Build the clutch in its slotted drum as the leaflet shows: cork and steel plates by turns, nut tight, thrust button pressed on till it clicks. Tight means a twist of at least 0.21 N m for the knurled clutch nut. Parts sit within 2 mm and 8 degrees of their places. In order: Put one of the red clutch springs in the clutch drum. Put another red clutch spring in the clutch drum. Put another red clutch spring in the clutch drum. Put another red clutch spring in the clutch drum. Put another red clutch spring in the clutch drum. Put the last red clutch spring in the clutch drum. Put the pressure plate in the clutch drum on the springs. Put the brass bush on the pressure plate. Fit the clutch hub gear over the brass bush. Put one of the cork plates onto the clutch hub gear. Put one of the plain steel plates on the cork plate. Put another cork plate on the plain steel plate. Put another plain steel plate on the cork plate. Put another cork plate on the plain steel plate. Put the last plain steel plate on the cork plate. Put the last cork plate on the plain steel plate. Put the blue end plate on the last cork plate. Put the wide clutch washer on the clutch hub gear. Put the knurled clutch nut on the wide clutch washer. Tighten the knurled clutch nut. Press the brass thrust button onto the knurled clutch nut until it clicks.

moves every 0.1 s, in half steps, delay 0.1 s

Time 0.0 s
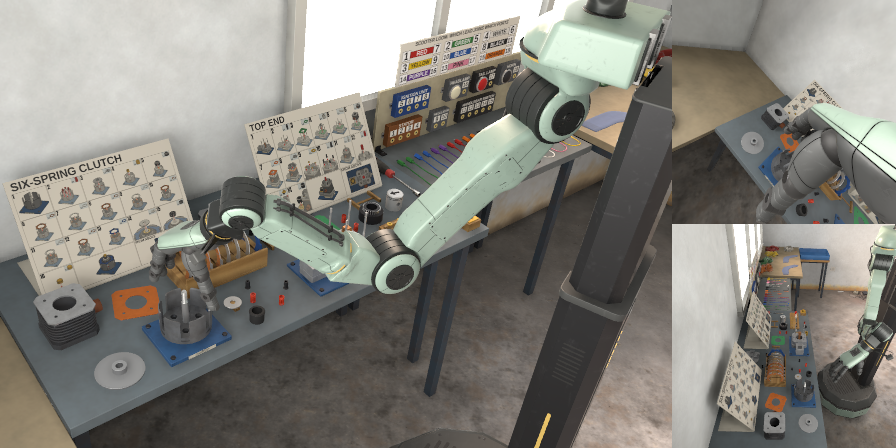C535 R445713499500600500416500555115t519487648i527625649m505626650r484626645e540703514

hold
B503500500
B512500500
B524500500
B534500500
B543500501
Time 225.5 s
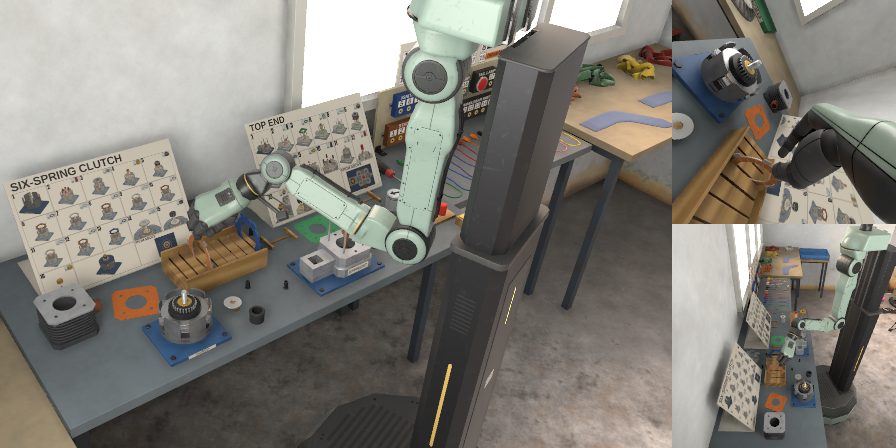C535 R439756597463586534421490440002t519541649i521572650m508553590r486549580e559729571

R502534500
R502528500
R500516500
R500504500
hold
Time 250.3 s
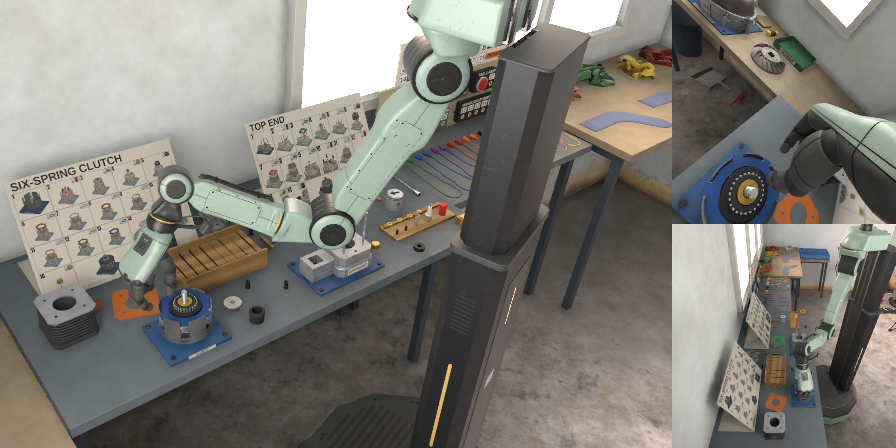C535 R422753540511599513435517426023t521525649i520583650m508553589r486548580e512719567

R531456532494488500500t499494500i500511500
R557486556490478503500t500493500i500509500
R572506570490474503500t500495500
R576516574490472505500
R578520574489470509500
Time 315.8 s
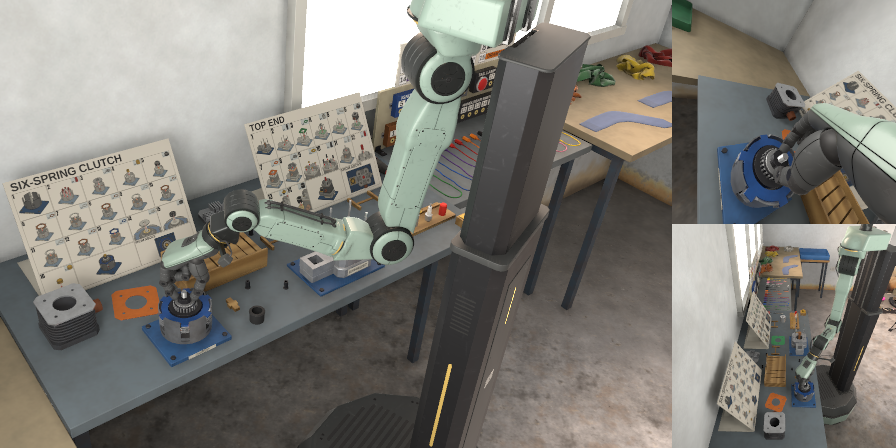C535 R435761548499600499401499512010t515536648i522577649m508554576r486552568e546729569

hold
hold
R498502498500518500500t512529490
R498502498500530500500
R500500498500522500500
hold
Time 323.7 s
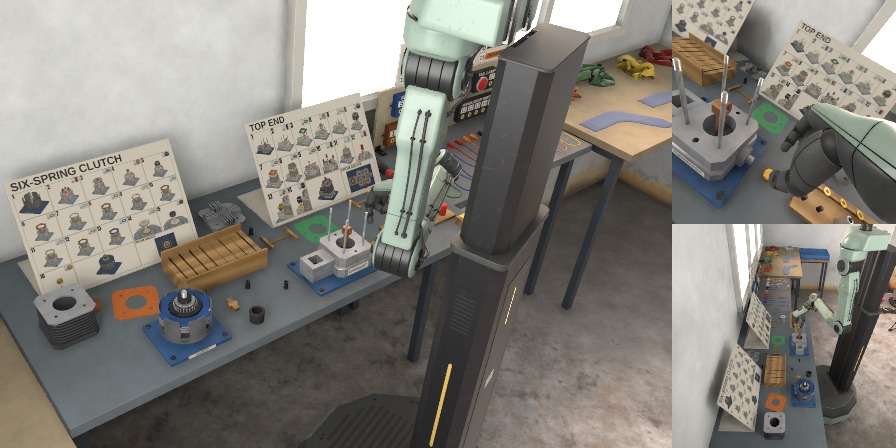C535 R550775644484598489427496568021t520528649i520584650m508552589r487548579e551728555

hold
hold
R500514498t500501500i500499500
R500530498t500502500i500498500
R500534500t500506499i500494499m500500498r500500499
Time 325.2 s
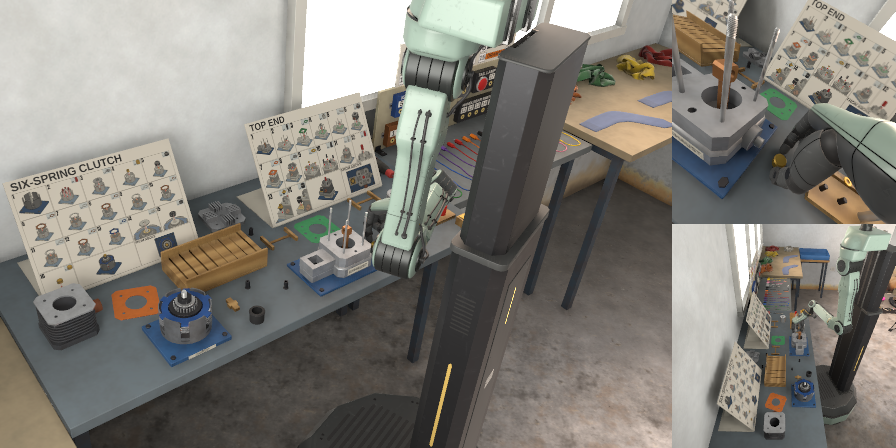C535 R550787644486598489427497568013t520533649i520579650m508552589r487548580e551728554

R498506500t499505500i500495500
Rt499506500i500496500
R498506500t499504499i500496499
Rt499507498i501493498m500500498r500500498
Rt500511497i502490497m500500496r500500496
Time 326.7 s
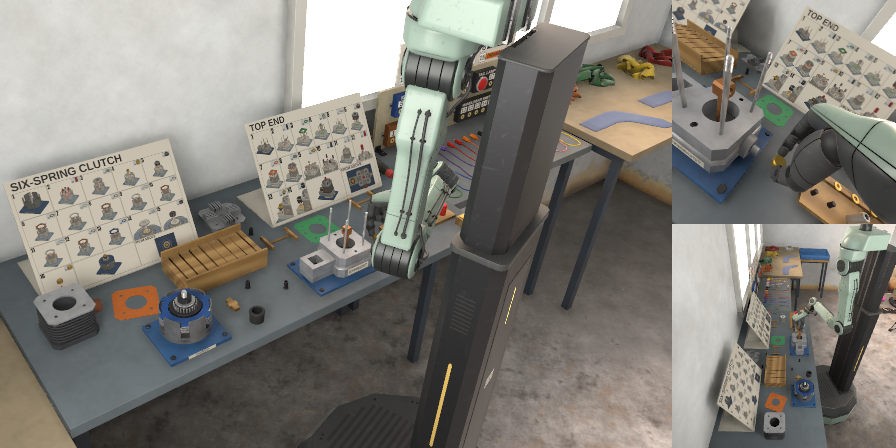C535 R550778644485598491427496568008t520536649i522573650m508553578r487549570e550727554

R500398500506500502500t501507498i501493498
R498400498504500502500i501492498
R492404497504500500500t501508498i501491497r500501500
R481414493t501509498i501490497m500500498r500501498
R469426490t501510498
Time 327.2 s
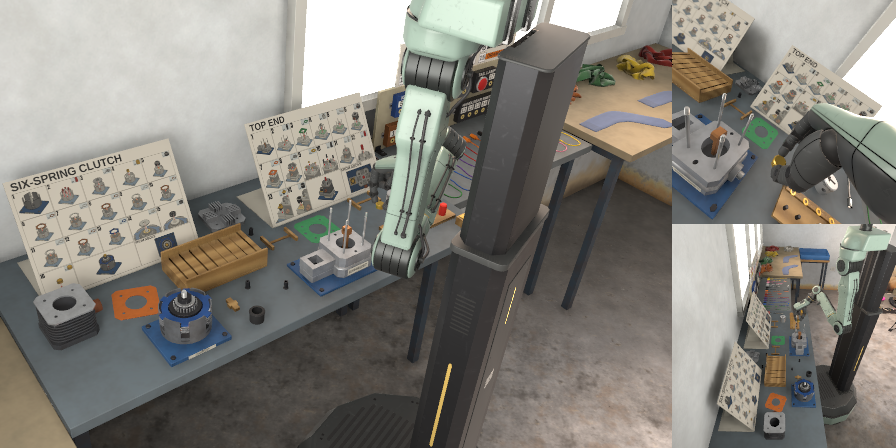C535 R548751644485599497427492568008t520536649i521573650m508554579r487551570e550728554

R455440488496500496500
R442454483494500495500m500500499r500501499
R434470479492498497500
R432486479492498497500t500506498i501494498m500501499
R432494479490500495500t499494502i499507502m500500502r500499502
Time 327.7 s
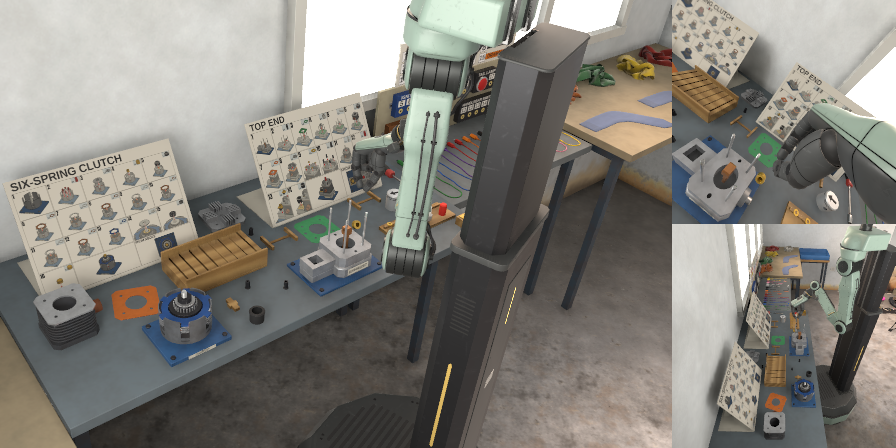C535 R534738639490599491427499568000t521545647i522564648m509554576r487552568e555728555

R447498484492500497500t498496502i499504502m499499513r500496512
R475500494t499499502i499502502
Rt499504501i500498501
Rt500506500i500496500m500500503
R500500500500500500500t500506500i501495500
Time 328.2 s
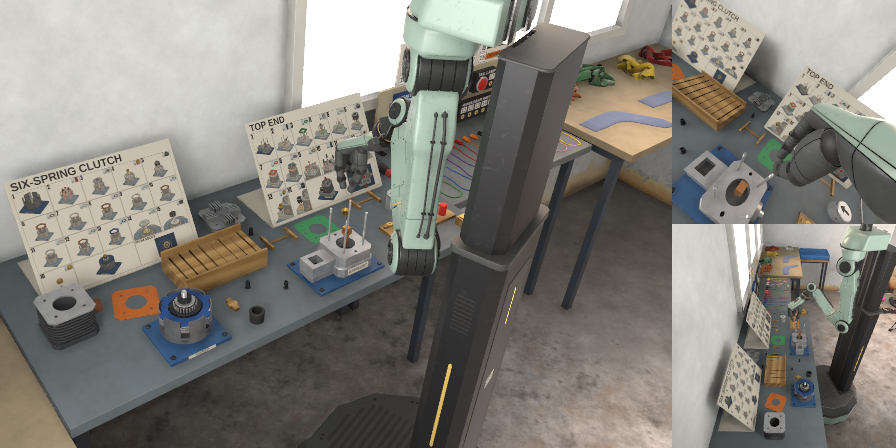C535 R525737636492599487427503568000t519544649i522567650m508553589r487548579e559728555

Rt500502499i500496500
Rt501505499i501496499m500500499r500501499
Rt501509497i502491497m500500496r500500497
Rt501510497r500500496
Rt500504499i500497499m500500496r500500496
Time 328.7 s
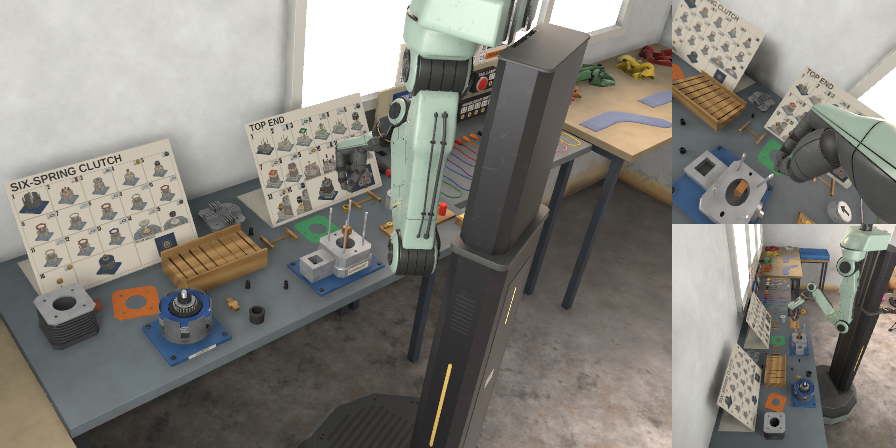C535 R525737636493599487427503568000t520549648i523563650m508552586r487548577e559728555

R500492500m500500496r500500496e500492500
R500476500t500503499i500498499m500500496r500501497e500476500
R500460500r500501498e500464502
R500450500m500500499e500460506
R500452500e500460506
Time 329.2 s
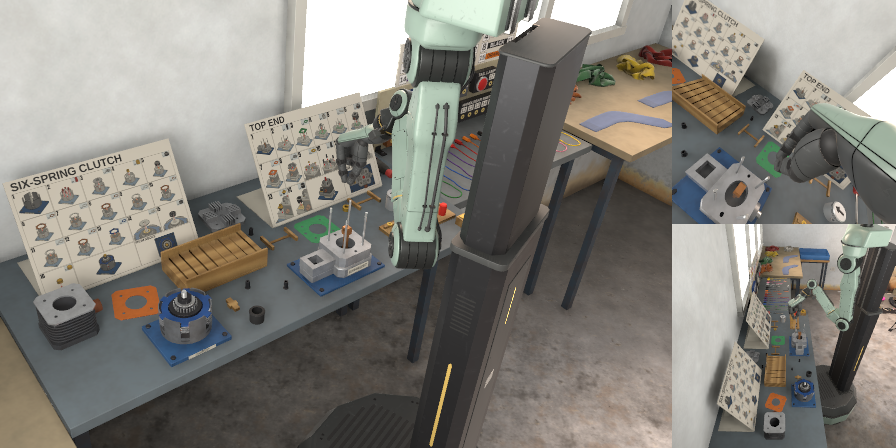C535 R525730636493599487427503568000t519549648i522564650m508552582r487549573e559724556

R500456500e500460504
R500460500t500502499e500460500
R500464500e500458496
R500474500e501458490
hold
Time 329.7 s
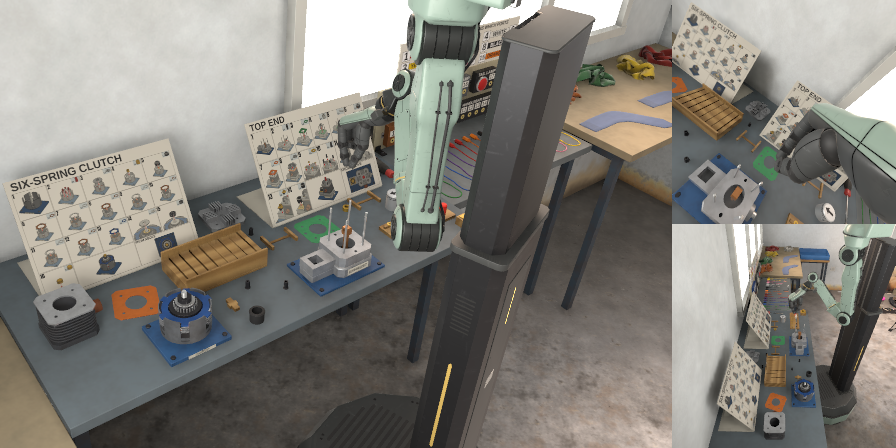C535 R525718636493599487427504568000t519548648i522564650m508552582r487549573e559710556

hold
hold
hold
hold
R503514514498504502500i500498499m500500501
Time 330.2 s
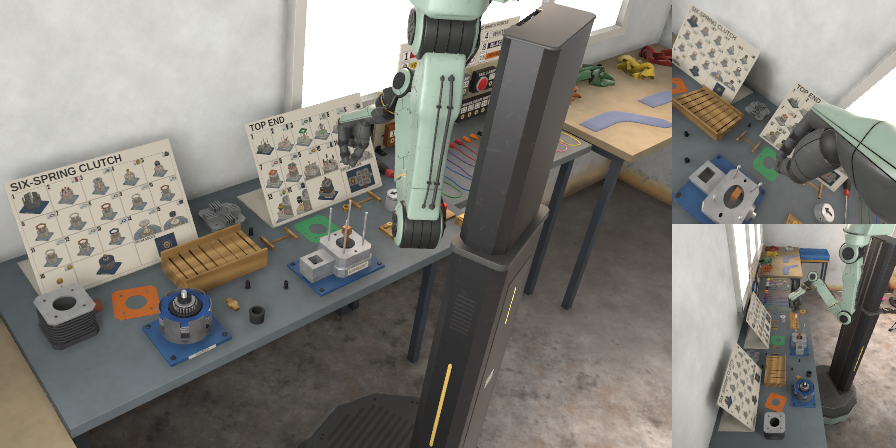C535 R525718636493599487427504568000t519548648i522564650m508552582r487549573e559709555

R509530531495508506500t500496500i499504500m500500503r500500502
R512544549493512511500t500486501i498514501m500500506r500499505
R515556563491516511500t500480501i498520501m500500503r500499506
R518564571491520513500i498516500m500500503r500499505
R518566573491520515500m500500503
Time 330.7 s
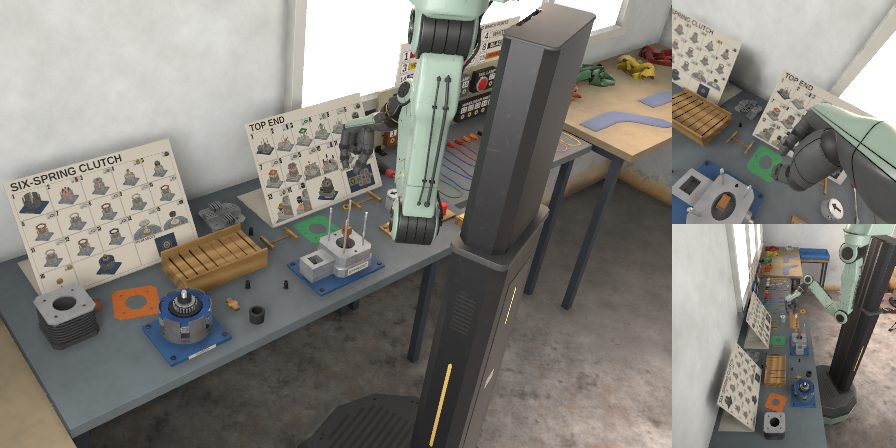C535 R528732650481596480436503577017t519531649i520581651m508552586r487548579e557710562

R518566571493520515500
R518568571493520513500
R518568571493520515500
R518568573495520514500
R520568573495520514500
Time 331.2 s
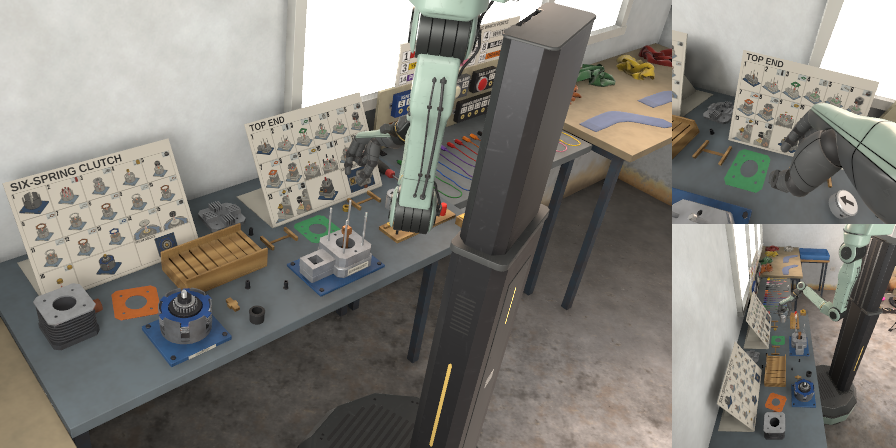C535 R532751670463590477450502587021t519528649i520584650m508552589r487548580e558711575

R520568571495522516500
R518568571497522516500
R518568569497520514500
R512570551499516510500t500501500
R508570529500510504500
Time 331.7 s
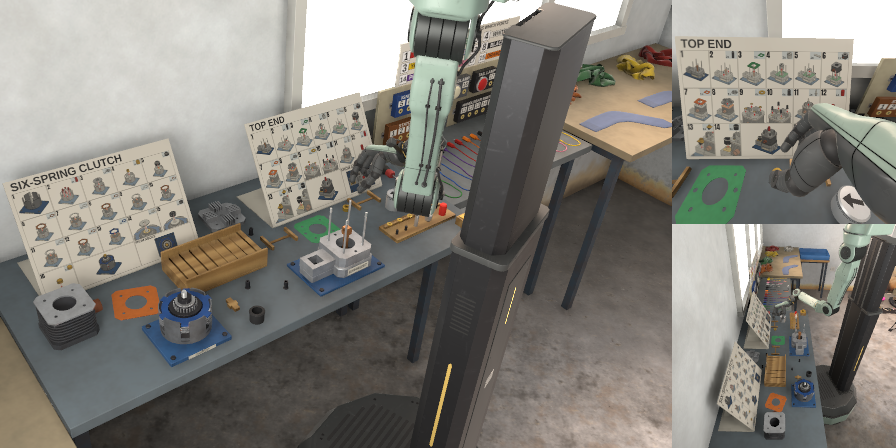C535 R536767687447583480465500594021t519528649i520584650m508552589r487548580e561709587

R503560514500506500500
R500542504
R500522498
hold
R500500500502500500500
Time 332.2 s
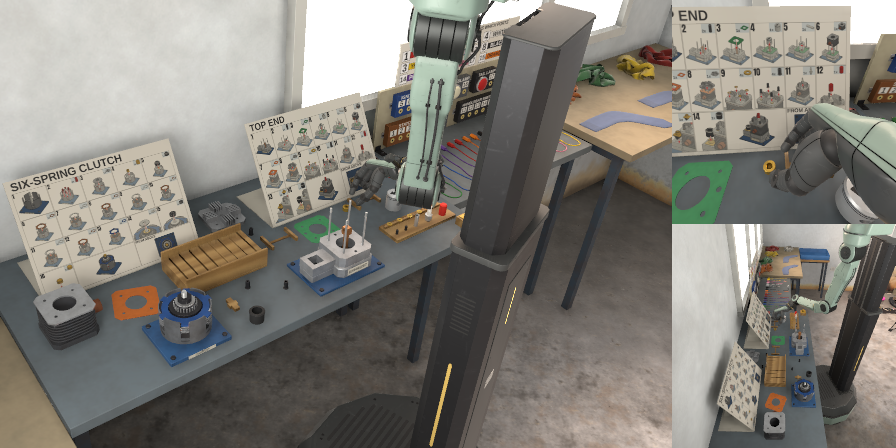C535 R536779689446582481468500595020t519529649i520584650m508552589r487548580e563708593

hold
hold
R490514497t500501500i500499500
R482528495
R481528493
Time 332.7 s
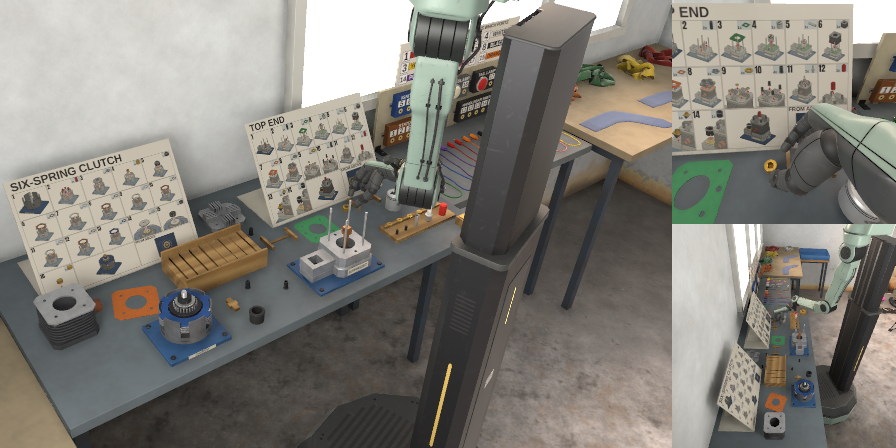C535 R534783689445582482468500595019t519529649i520584650m508552589r487548580e563708594

R484524495
R484524495
R488518495
R494510496
hold
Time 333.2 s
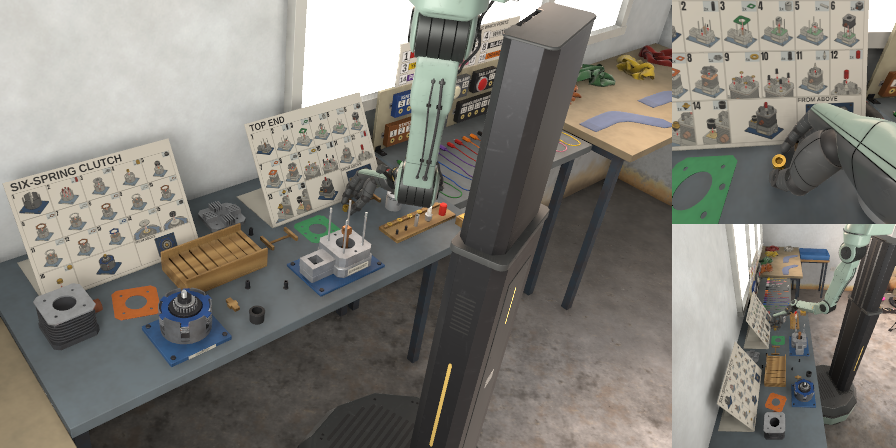C535 R531787688445582482468500595019t520530649i520584650m508552589r487548580e562708594

hold
Rt499502500i500498500
Rt499505500i500495500
hold
Rt499506500i500495500
Rt499506499i501495500
Rt499507499i501495500
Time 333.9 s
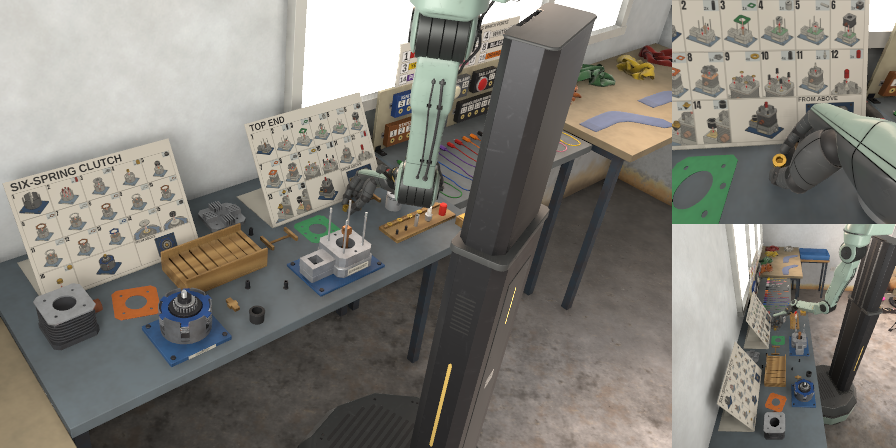C535 R531787688446582481468500595014t521532649i520579650m508552589r487548580e562708594

Rt499507499i501495500
Rt498501500i500499500
Rt498505499i500495499m500500499r500500499
Rt499509497i501491497m500500496r500500497
Rt499512496i502488496r500500496
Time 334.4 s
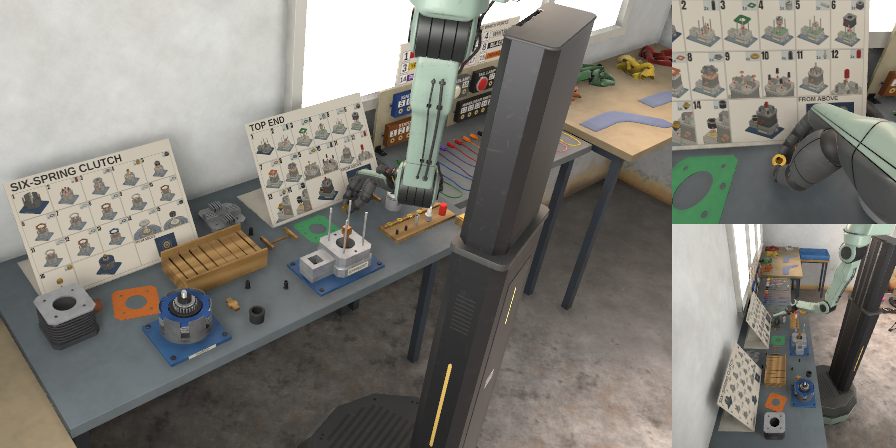C535 R531787688446582482468500595009t521536649i521574650m508552588r487548579e562708594

Rm500500496
Rt499513497i502489497m500500496r500500496
Rm500500496
Rm500500496r500500497
Rm500500496r500501497
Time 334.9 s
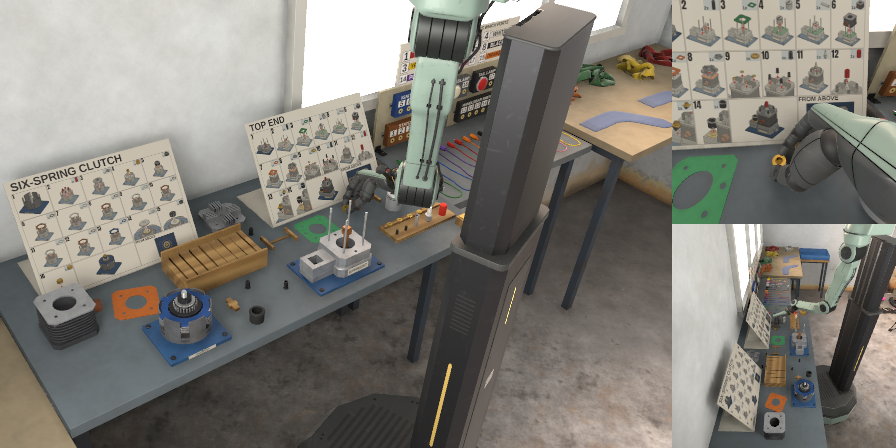C535 R531788688446582482468500595008t521536649i522573650m508553582r487548573e562708594

R498496500
R498490500m500500497r500501497
R498486498502502496500t500511497i501491497m500501497r500501497
R498488494503504490500t501507498i500494498
R497492492505508482500t501506499i500495499m500501500r500502499
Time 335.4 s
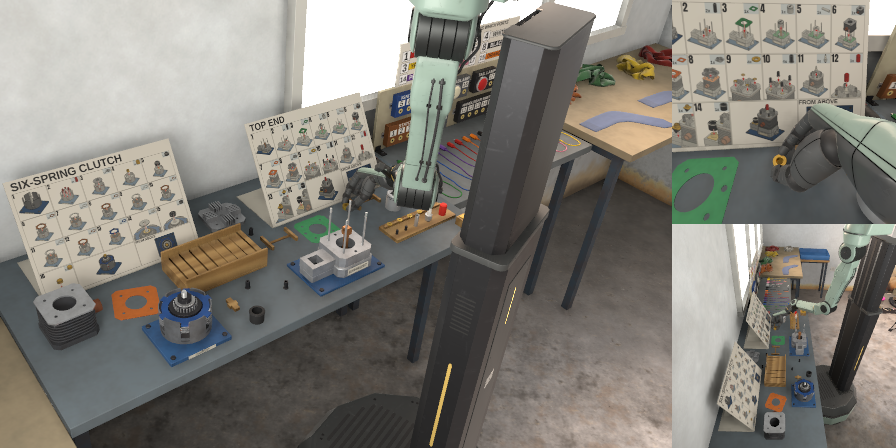C535 R531785687449584483469500595008t520536649i521574650m508554577r487550569e561709590

R497496490506512475500r500501501
R493496491508512471500i501494499m500500502
R493496491508514469500
R493496489508514469500t501507498i501492498
R493498489507514467500t501508498i501491498m500500499
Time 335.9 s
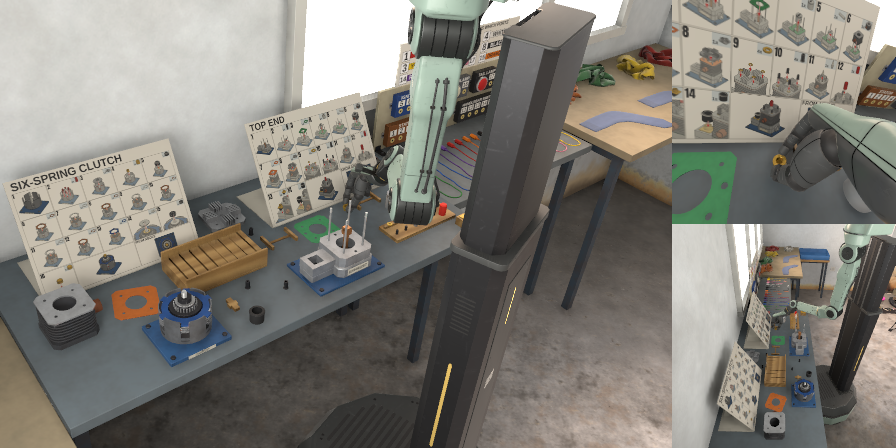C535 R530785685472596494482501598009t520536649i521575651m508554578r487551569e558710576

R493498491505514467500t501509497i501490497r500500499
R493498493504514470500t501511497i502489496m500500498
R493500493504512470500t501512497i502488496r500501498
R493502491503512468500
R493500491501514468500
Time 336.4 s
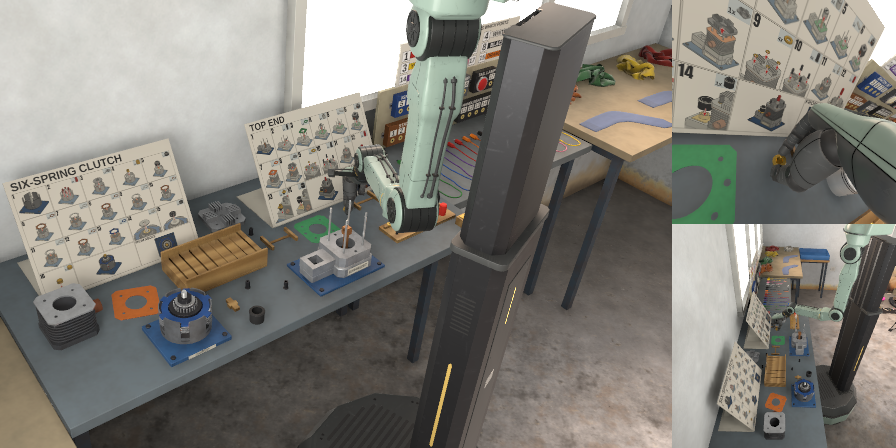C535 R530785683502600500495500600008t521537649i521574650m508554577r487552568e558711572

R493500493501514468500
R494502495499514466500
R494502496497514466500
R494502496495514466500
R496502494495514468500
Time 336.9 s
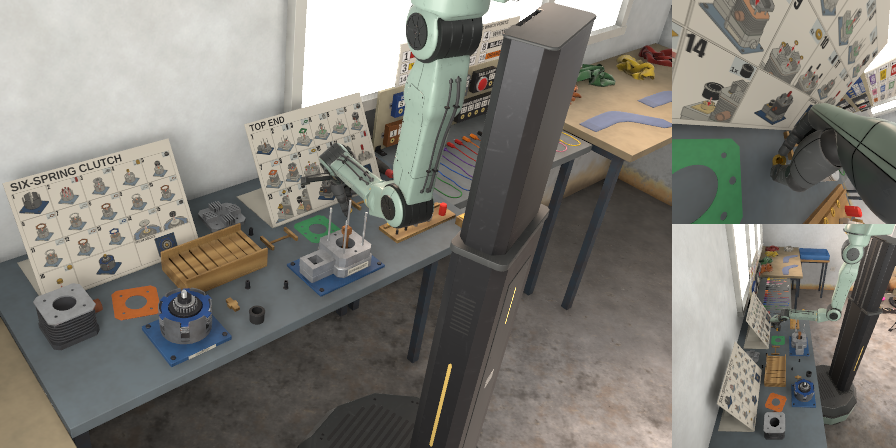C535 R529785681533594496509501600008t521537649i521574650m508554576r487552567e553710580

R494504495497512468500
R493504493495510466500
R493504493493506464500
R494506495493502464500
R496506494493502466500
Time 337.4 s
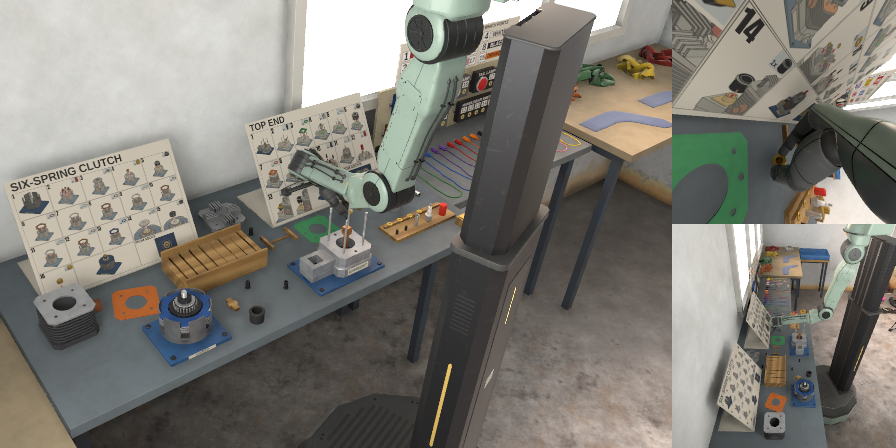C535 R529786679558581490517500599008t521537649i521574650m508554576r487552567e545708589

R495504492494502470500
R496504494496500476500
R496502496497500484500t502512497m500500499
R498500498497500492500
Rt502511497i501491497
